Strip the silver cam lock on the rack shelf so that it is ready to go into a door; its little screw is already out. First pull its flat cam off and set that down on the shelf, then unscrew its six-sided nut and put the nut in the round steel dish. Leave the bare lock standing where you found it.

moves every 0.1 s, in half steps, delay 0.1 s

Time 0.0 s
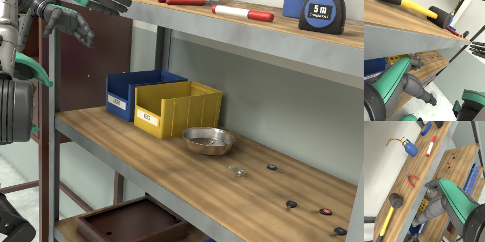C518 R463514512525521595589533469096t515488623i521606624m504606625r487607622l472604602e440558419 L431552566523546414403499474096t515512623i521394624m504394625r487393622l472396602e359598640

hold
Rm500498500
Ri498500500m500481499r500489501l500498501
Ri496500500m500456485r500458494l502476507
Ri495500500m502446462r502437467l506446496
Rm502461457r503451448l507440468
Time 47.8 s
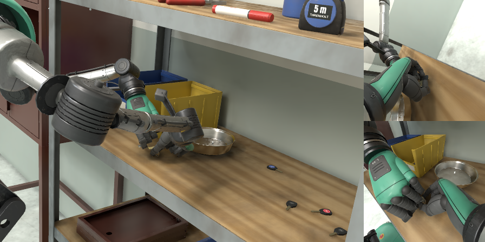C518 R496620543442574533548499587005t515533624i516560625m507545563r489543556l478542551e469562439 L487617541530595501479506598003t518467606i518441607m507457573r490460565l478461559e392593583

Lm500500497r500500497l501499498
Lm500500497r500500497l501500498
Lm500500497r500500497l500500498
Lm500500497r500500497l500500498
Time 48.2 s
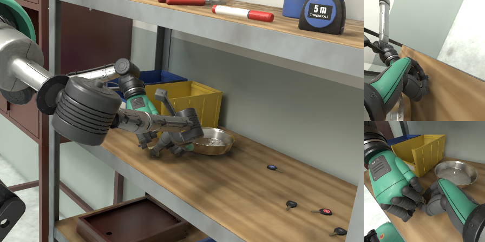C518 R496620543442574533548499587004t515533624i516560625m507545563r489543556l478542551e469562439 L487617541530595500479506598002t518467606i518441608m507457569r490460561l479460555e392593583

L502498502
L502494502498500502500m500500497r500499498l500499498e504494512
L500488502498498500500e503492518
L500486500500496500500e501494518
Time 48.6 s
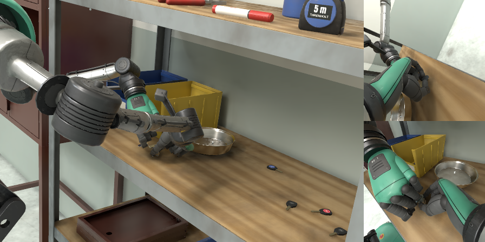C518 R496620543442574533548499587004t515533624i516560625m507545563r489543556l478542551e469562439 L487617541530595500479507598002t518467606i518442608m507457565r491460558l479460553e393593584

L500488498i501506497m500499499r499499499l500499499e500496510
Rt499517494
hold
Lm500499499r500499499
L500500502500498500500
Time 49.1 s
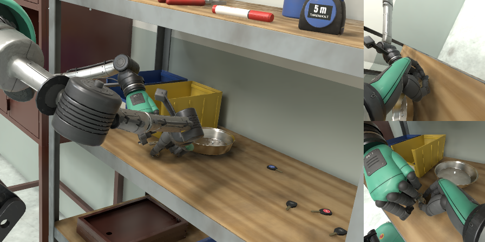C518 R496620543441574533548499587004t515533624i516560625m507545563r489543556l478542551e469562439 L487615541530595501477506597003t518467606i518442608m507456563r490459557l478458552e393592586

R498506500 L495500505500492498500e488504516
R498502500 L487500508502482498500e479506532
R498500500 L478498512504474497500r500499499e468510543
R498498500 L472498513503468495500e464512544
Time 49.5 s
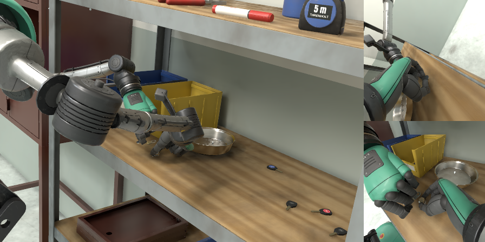C518 R496620543441574533548500588004t514533624i516561625m507545563r489543556l478542551e469562439 L485615542531595504469506595003t518467606i518442608m507455563r490458556l478458551e391593589

L470502515503464495500e461518535
R500498500 L470506515503464495500
L473512519505464495500
L475514520505464495500
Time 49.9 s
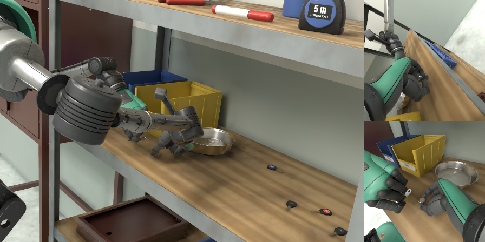C518 R496619543441574533548500588004t512534623i515561625m507545563r489543556l478542551e469562439 L479615546533593515447505584003t518467606i518442608m507455563r490457556l478458551e383596596

Rt504516495i503485495 L477516522505464495500
L479516520505466495500
L482514517503470495500
L486512512504476497500
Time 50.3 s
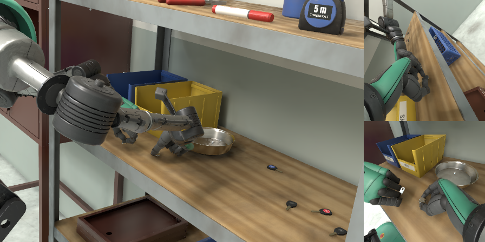C518 R496619543441574533548500588004t513534623i517561625m507545563r489543556l478542551e469562439 L475618551531591526427506569003t518467606i518442608m507455563r490457556l478458551e375601597

L488514512502484498500
L488514512502492500500
L488516512502494500500
Rt504515495 L489514510502496500500
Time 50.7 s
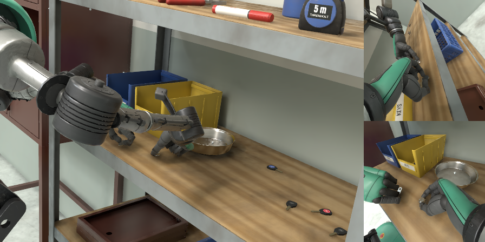C518 R496619543441574533548500588004t513534623i517561625m507545563r489543556l478542551e469562439 L472621553530591530421506561003t518467606i518442608m507455563r490457556l478458551e371604596

L495510507
hold
hold
hold
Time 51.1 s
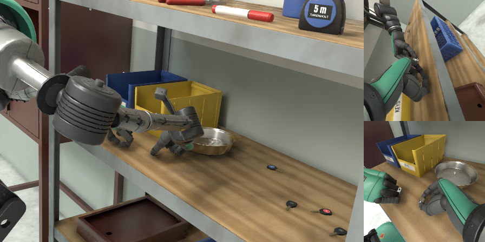C518 R496619543441574533548500588004t514534623i517561625m507545563r489543556l478542551e469562439 L471622554530590531420506560003t518466606i518442608m507455563r490457556l478458551e370605596

Rt504515495 Lt500497499i501505498
Lt500499499i500502499
Lt500501500i500499500
Lt500502500
Lt500503501i500498500
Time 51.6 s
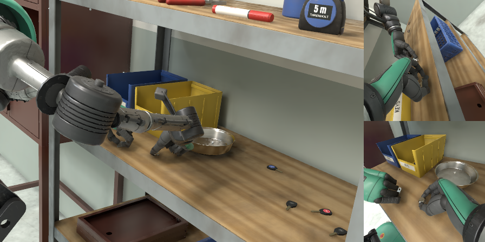C518 R496619543441574533548500588004t515534624i517561625m507545563r489543556l478542551e469562439 L471622554530591531420506560003t518467606i518441608m507455563r490457556l478458551e370605596

Lt500503500i500497500
L498500500t500506501i499493500m500501502r500501501l500501501
Lt500505500i499492500m500501506r500503503l500501504
Rt504516495i501485495 Lt499504500m500502507r500502506l500501503
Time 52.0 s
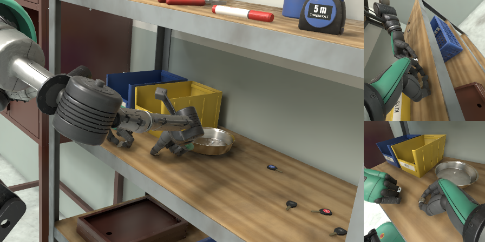C518 R496619543441574533548500588004t515534624i517561625m507545563r489543556l478542551e469562439 L471623554529591531420506560010t518471606i518437608m507455563r490458556l478459551e369605596

Lm500501507l501501506
Lm500500505r500500503
Rt502513496i502487496r500501500 Lm500499504r500500502l501501504
Rt500507498i501492498 L500496500r500500502
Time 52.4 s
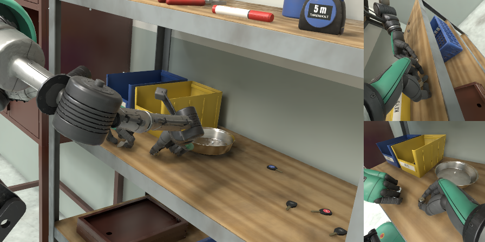C518 R496619543441574533548500588004t517534624i515562625m507545563r489543556l478542551e469562439 L471623555530591531420506560016t517475606i517432608m507457572r490460562l479460558e369605596

Rt500505498i501493498 L500476500494498499500r500500502
L500454502489496496500r500500502
Rt500506498l501500501 L503454504483494495500r500500502
L505466503477494494500
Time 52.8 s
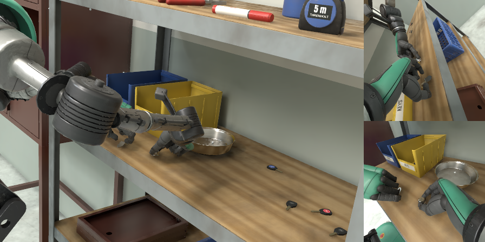C518 R496619543441574533548500588005t517533624i515562625m507545563r490543556l478542551e469562439 L471618554530591527419509558016t517475606i517432608m507456574r490460565l479461560e370605597

L505484503468492493500
L505494505466490491500e471508507
L507500507464490490500e470504515
L509500505464490490500e471506511
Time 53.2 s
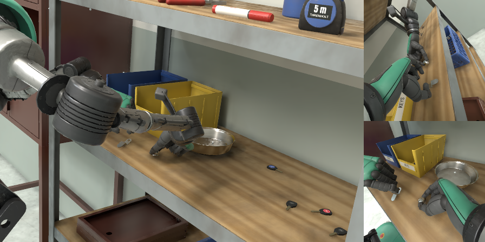C518 R496619543441574533548500588005t517533624i515562625m507545563r490543556l478542551e469562439 L473614554534594510417524550016t517475606i517431608m507456574r490460566l479461560e366606597

L514508502466490491500
Rt499507498r500499500 L522514497470490491500
L529516491476492492500
L527516492483496495500
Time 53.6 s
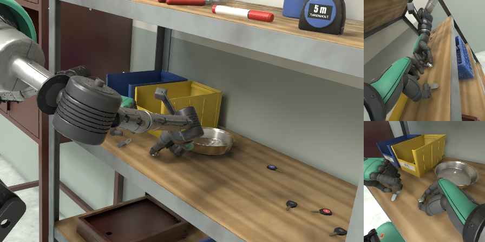C518 R496619543441574533548500588005t516533624i515562625m507545563r490543556l478542551e469562439 L476615554540591491416540537016t517475606i517431608m507456574r490460566l479461560e362608596

L517510495489498498500
hold
hold
hold
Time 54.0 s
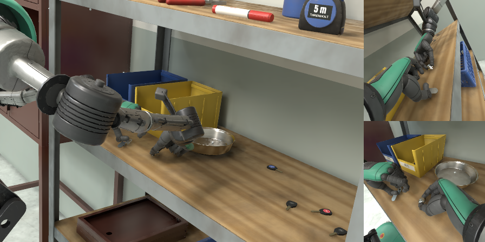C518 R496619543441574533548500588005t515533624i515562625m507545563r490542557l478542551e469562439 L480618552542589483417545531016t517475606i517431608m507456574r490460566l479461560e362609594

hold
hold
L498500498
L498498498
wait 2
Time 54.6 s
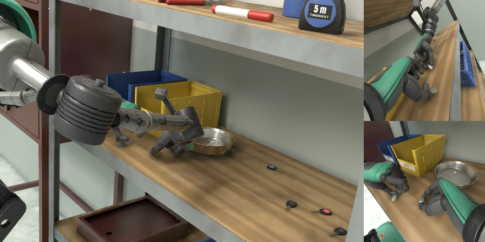C518 R496619543441574533548500588005t515533624i515562625m507545563r490542557l478542551e469562439 L480618552542589484417545531016t517475606i517431608m507456574r490460566l479461560e362609594

hold
hold
Lt513493503i499492503m499500505r500500501
Lt536476500i500466509m498490532r499500516l500501504
Lt546458489i502441499m497447551r496474548l496493528
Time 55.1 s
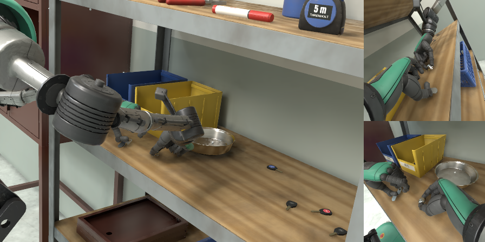C518 R496619543441574533548500588005t515533624i515562625m507545563r490542557l478542551e469562439 L480617552542589484417545532015t525471609i516426611m506457578r490460567l479461560e362609594

Lt535445475i506443488m498403527r493423546l487460544
Lt505444467i508463481m500405492r493403514l478424523
Lt490461474i508487490m501445476r496429486l485427495
Lt490482486i505494494m501489492l496459483
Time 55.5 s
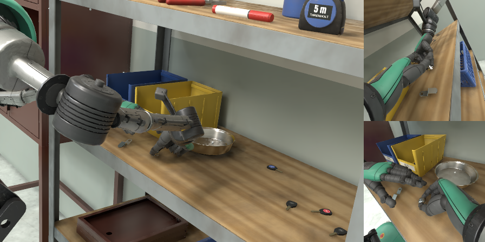C518 R496619543441574533548500588005t515533624i515562625m507545563r490542557l478542551e469562439 L480617552542589484417545532033t568407580i523361601m504356611r483375613l460403603e362609594

Lt494497500i503501502m500509507r500490492l501491493
Lt495508511i502508508m500555521r502522513l501506505
Lt489515517i502522518m501597495r505577512l507544516
Lt481520516i502526518m501591453r507600473l516576492
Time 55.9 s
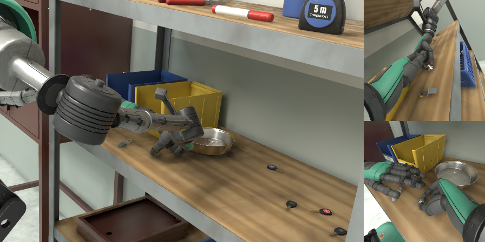C518 R496619543441574533548500588005t515533624i515562625m507545563r490542557l478542551e469562439 L480617552542589484417545532010t556402581i528365605m505389625r484376613l460387594e362609594

Rt500506499 Lt480517512m499548440r505568444l516568460
Lt485508504i500511506r502523448l516531454
Lt493503500l505504474
Lt497502501m500499496l499499491
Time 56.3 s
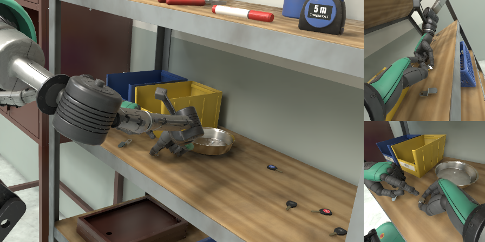C518 R496619543441574533548500588005t515533624i515562625m507545563r490542557l478542551e469562439 L480617552542589484417545532000t533420595i529388621m505460566r490463563l478463560e362609594

L500502500t500502500i500501500
L503508495m500500499l500500498
L507512493l501500499
L507512493
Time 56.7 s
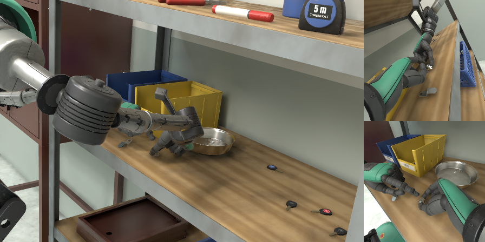C518 R496619543441574533548500588005t515533624i515562625m507545563r490542557l478542551e469562439 L480618552542589484417545532000t533422595i529390621m505460564r490463559l478463555e362609594

L505508495
L504504497
hold
L500500500
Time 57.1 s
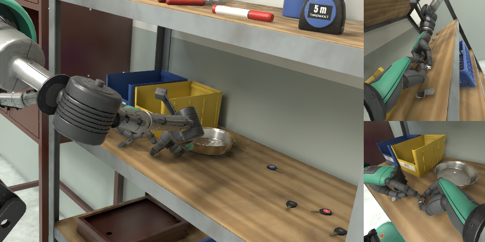C518 R496619543441574533548500588005t515533624i515562625m507545563r490542557l478542551e469562439 L481620551542589484417545532000t533422595i529390621m505460564r490463559l478463555e363609593

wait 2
L500504500
L502508500
L504514499
L504514499
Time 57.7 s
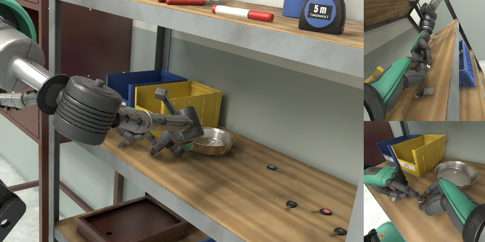C518 R496619543441574533548500588005t515533624i515562625m507545563r490542557l478542551e469562439 L482621551542589484417545532000t533422595i529390621m505460564r490463559l478463555e363609593

L504514501
L502514502
L500514500
L498516500502500500500i499503501
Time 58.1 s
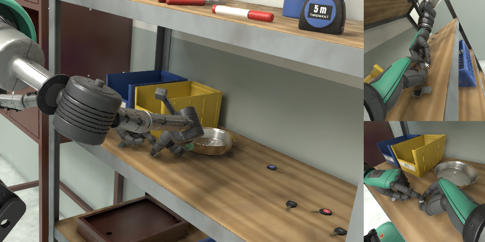C518 R496619543441574533548500588005t515533624i515562625m507545563r490542557l478542551e469562439 L482624551543589483417546532000t533422595i529387620m505460564r490463559l478463555e363609592

L498516500
L498516502i499506502
L500518502
L498518502i500507503
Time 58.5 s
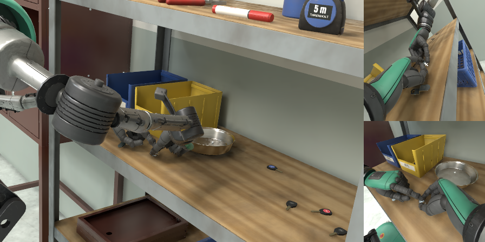C518 R496619543441574533548500588005t514533624i515562625m507545563r490542557l478542551e469562439 L482625551544588483418547532000t533422595i529384619m505460564r490463559l478463555e362610592

L498520500i499511504
Rt502506498i501493498 L498520502i499512505
L498522502i499514506
Rt502508497i501491497 L498524502i499515506
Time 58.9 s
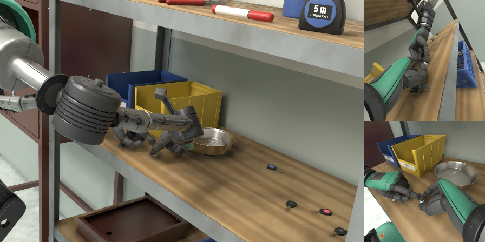C518 R496619543442574533548500588005t514533624i515562625m507545563r490542557l478542551e469562439 L482626551545587483418549531000t533422595i529383618m505460564r490463559l478463555e361610592

Rt503510497i502489496r500501499 L498524502i499517507
Rt503512497i502488496 L498524502
Rt503513496i502487495l500500499 L498524500i499518507
Rt503515495i502485495 L498526500i499519507
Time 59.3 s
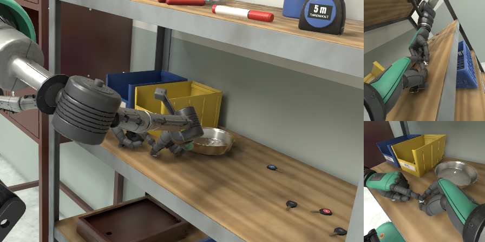C518 R496619543442574533548500588005t514533624i515561625m507545563r490543556l478542551e469562439 L482626551546587482419549531000t533422595i530381617m505460564r490463559l478463555e361610592

Ri503484495 Li498520508
Rt503515495 L498526502i498522508
Li498523508
Li499522508
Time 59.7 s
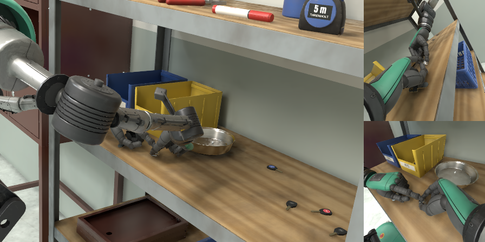C518 R496619543442574533548500588004t515534624i516561625m507545563r490543556l478542551e469562439 L482626551547587482419550531000t533422595i529381617m505460564r490463559l478463555e360610592

Li498526509
Li498527509
Li498526508
L498528500i498527508
Li498528508
Li498529508
Li498530508
L498530502i498531508
Rt502508498i501491497 Li498532508
R500498500498500500500t500501500i500499500 Li497533507
Rt500499500i500501500 Li497533507
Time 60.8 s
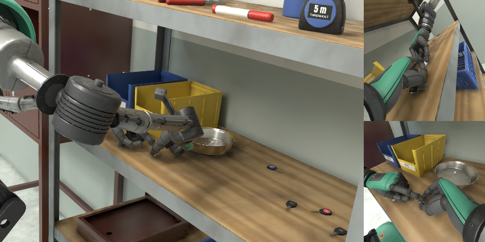C518 R496619543442574533548500588004t514533624i516561625m507545563r490543556l478542551e469562439 L482626551547586481419551530000t533422595i530384619m505460564r490463559l478463555e360610592

R502498500t500499500i500501500 L496530503i497533507
R502500500497502496500t500498500i500501500 Li497533507
R500502500492510489500t500497500i500502500
R501502496487514482500t501494500i500506500m500499503r500499502l500499501 L496530503i497534507
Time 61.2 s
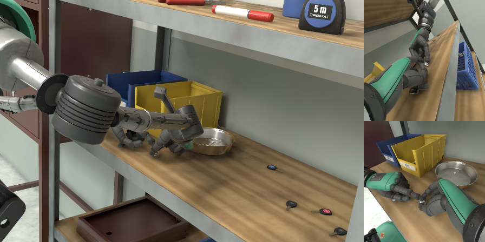C518 R496619543442575532549500587008t514531624i516564626m507545563r490543556l478542551e469561438 L482625550547586481419551530000t533422595i529386619m505460564r490463559l478463555e360610592

R510502488487516480500m500499507r500498506l501498505
R520500483489514483500t501496500m499498507r500499504l500499504
R525502478494508491500m499500506r500497504l500500504 Li498534507
R512502484m500501504r500498504l501499504
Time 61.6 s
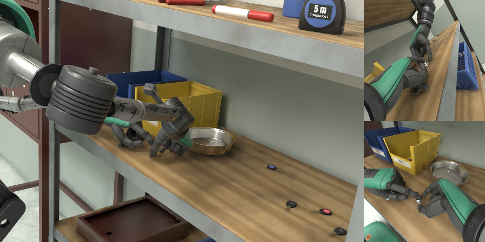C518 R498620541455584531558501582015t515526624i516569626m507543569r490542560l478540554e468556435 L482625550547586482419551530000t533422595i529386619m505460564r490463559l478463555e361610592

R478502499i499500499m500500502
R452500520m500500502l501499503 L496532503
R449500538i499500500r500500502 L496532503
R469502545i500498500 Li497534506
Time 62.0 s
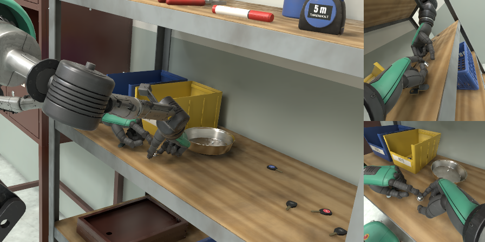C518 R495620540457585531559500581017t515525624i515571625m506543573r490539564l479539558e467554433 L482625550547586482419551530000t533422595i529387620m505460564r490463559l478463555e361610592

R504504536r500501501 L499534504
R538502510 Li496533506
R556502481 L499532504
R553500463
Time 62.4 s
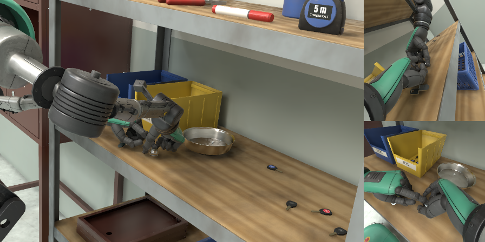C518 R494620547457585530558501581017t515525624i515570625m506543574r490540566l479539560e469558437 L482625550547586481419551530000t533422595i530389620m505460564r490463559l478463555e361610592

R536500456t498502500
R501502467
R468500491 L499532504i496531506
R448502518
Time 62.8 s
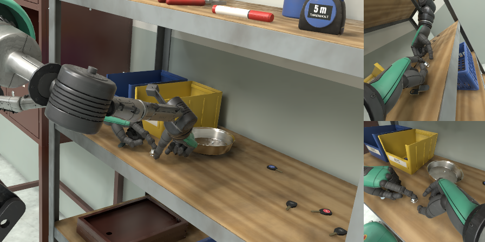C518 R500620539457585531558500581017t515524624i515570625m506543574r490540566l479539560e467555434 L482625550547586481420551531000t533422595i529389621m505460564r490463559l478463555e361610592

R450502540
R471504547
R504504536
R536502510
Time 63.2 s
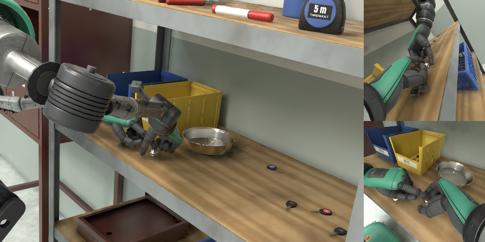C518 R491620545457585530558500581017t515524624i515570625m506543574r490540566l479539560e468556435 L482624550547586481420551531000t533422595i529390621m505460564r490463559l478463555e361610592

R556502483
R555500463 L499532504
R536500456 Li497530506
R501502467
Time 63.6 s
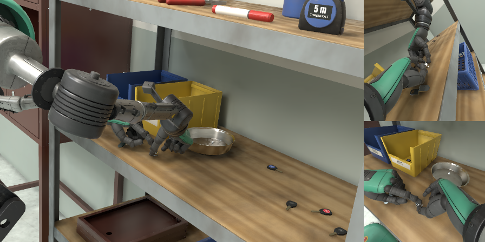C518 R499619543457585530558500581018t516523625i515570625m506543574r490540566l479539560e468558436 L482624550547586481420551531000t533422595i529390621m505460564r490463559l478463555e361610592

R468502491 L499532504
R450502518 Li496529505
R450502540
R471502545
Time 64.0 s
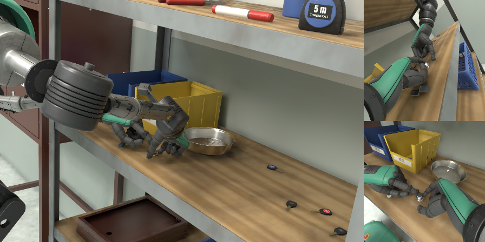C518 R495619540457585531559500581018t515524625i514571625m506543574r490540566l479539560e467554433 L482624550547586481420551531000t533422595i529391622m505460564r490463559l478463555e361610592

R503504534 L501532504
R536502510 Li497528505
R556502483
R555500463
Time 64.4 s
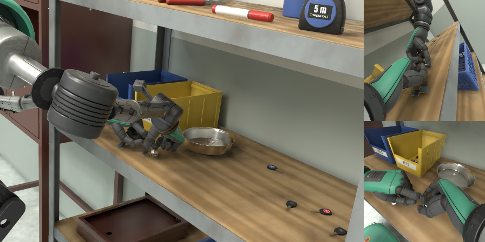C518 R494620547457585530558500581017t515524625i515570625m506543574r490540566l479539560e468559437 L483624550547586481420551531000t533422595i529391622m505460564r490463559l478463555e362610592

R536500456 Li497527505
R503502469
R468502493 Li497526505
R450502518
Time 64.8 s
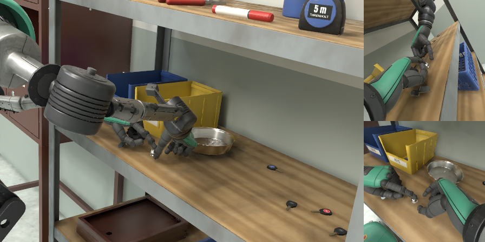C518 R500620539457585530558500581017t515524625i515570625m506543574r490540566l479539560e467556434 L483624550547586481420551531000t533422595i529391622m505460564r490463559l478463555e361610592

R449504538
R471504545
R504504536e514522522 Li496525505
R538500512
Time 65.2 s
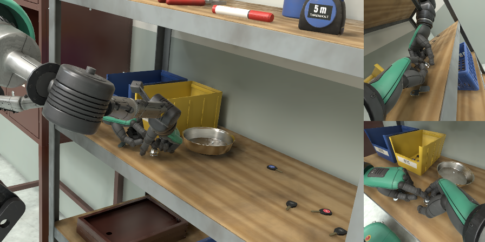C518 R491620545457585530558500581017t515524625i515570625m506543573r490540566l479539560e467557435 L483624550547586481420551531000t533422595i529391622m505460564r490463559l478463555e361610592

R558502483
R553502461
R535502454
R515502465 Li497525504
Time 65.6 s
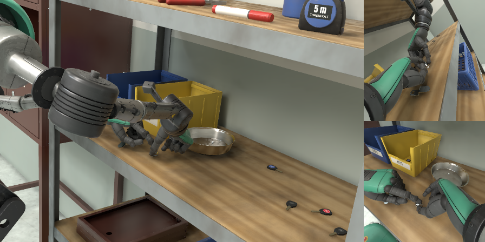C518 R499619543457585530558501581018t516523625i515570625m506543574r490540566l479539560e468558436 L482624550547586481420551531000t533422595i528391622m505460564r490463559l478463555e361610592

R505502483
Li498524504
hold
hold
hold
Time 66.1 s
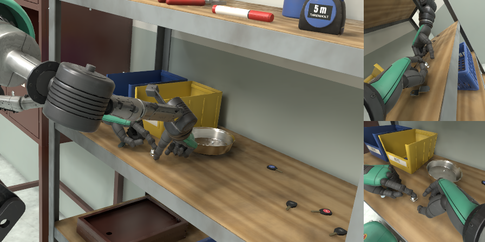C518 R501620538457585530558500581017t515524625i515570625m506543574r490540566l479539560e467555434 L483624550547586482420551531000t533422595i529391621m505460564r490463559l478463555e361610592

hold
Li497525505
R504502499
R506504499
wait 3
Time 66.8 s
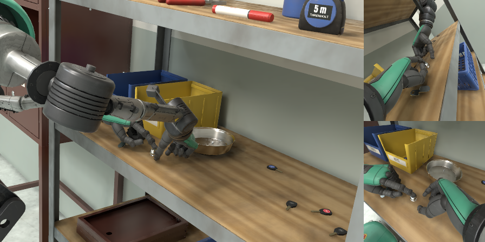C518 R501620538457585530558500581017t515524625i515570625m506543574r490540566l479539560e467555434 L483624550547586482419551531000t533422595i529391621m505460564r490463559l478463555e361610592

R477502508 Li497524506
R450502518
R444502533
R460500543
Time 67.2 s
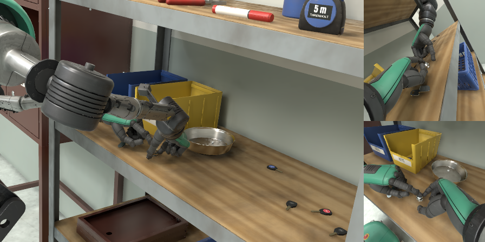C518 R495620540457585531559500581018t515524624i514572625m506543574r490540566l479539560e467554433 L482624550547586482420551531000t533422595i529390622m505460564r490463559l478463555e361610592

R490504538i501496500 Li497524505
R526502522
R552502494 Li497523505
R560500470 Li497524505
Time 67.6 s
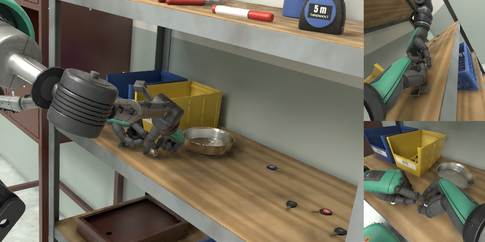C518 R494620547457585530558501581017t515524624i515569626m506543574r490540566l479539560e468558436 L482624550547586481420551531000t533422595i529390622m505460564r490463559l478463555e361610592

R544500457
R516504459
R481502481
R455502507
